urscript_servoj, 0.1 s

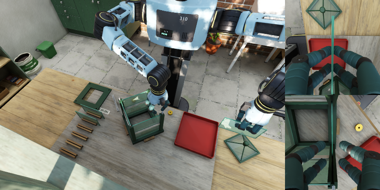R joints 103 7 -110 83 -74 74 117, 466 24 176, -1 0 -100, -68 73 0, 23, tips 19 -19 131, 19 19 131, -19 19 131, -19 -19 131. L joints 124 64 -123 94 -76 87 24, 485 365 260, 0 0 -100, 100 -4 0, 0, tips 19 6 130, 19 -6 130, -19 -6 131, -19 6 131. Torso joints 773. Camera 846 125 810, -54 -25 -80, -35 93 -5
servoj([1.8042, 0.1291, -1.9272, 1.4417, -1.2843, 1.2903, 2.0503]) # right
rq_move(204) # right
set_thumb([0.019, -0.019, 0.131]) # right
set_index([0.019, 0.019, 0.131]) # right
set_middle([-0.019, 0.019, 0.131]) # right
set_ring([-0.019, -0.019, 0.131]) # right
servoj([2.1668, 1.1175, -2.1418, 1.6490, -1.3280, 1.5244, 0.4162]) # left
rq_move(255) # left
set_thumb([0.019, 0.006, 0.130]) # left
set_index([0.019, -0.006, 0.130]) # left
set_middle([-0.019, -0.006, 0.131]) # left
set_ring([-0.019, 0.006, 0.131]) # left
set_torso([0.773])

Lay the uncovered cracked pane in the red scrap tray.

servoj([1.7234, 0.1068, -1.9946, 1.4237, -1.3454, 1.1946, 2.0618]) # right
set_middle([-0.019, 0.020, 0.131]) # right
servoj([2.1676, 1.1172, -2.1414, 1.6487, -1.3273, 1.5257, 0.4163]) # left
set_thumb([0.020, -0.014, 0.118]) # left
set_index([0.018, 0.028, 0.103]) # left
set_middle([-0.020, 0.029, 0.105]) # left
set_ring([-0.020, -0.030, 0.103]) # left
